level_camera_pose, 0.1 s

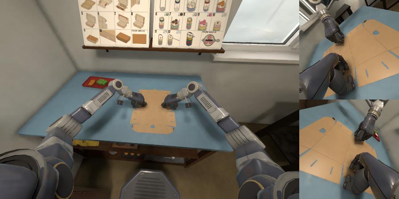R 136 575 427, 0 100 0, -98 0 21, 10, tips 17 31 105, 17 67 109, 6 43 74, -10 40 66, -22 39 60. L -71 576 440, 5 100 1, -100 5 -6, 9, tips 17 -30 106, 18 -65 108, 6 -43 74, -10 -40 66, -21 -39 59. Base. Head 4 48. Camera 573, 0 74 67, 100 0 0
R534644357500600500402500521010t500500500i500500500m500500500r500500500l500500500 L482644360505600501400505494009t500500500i500500500m500500500r500500500l500500500 B500500500 E500500

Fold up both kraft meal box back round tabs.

R533645357496600501402495521011t500499501i499500500m500500499r500500499 L482645360505600500400505494011t499502502
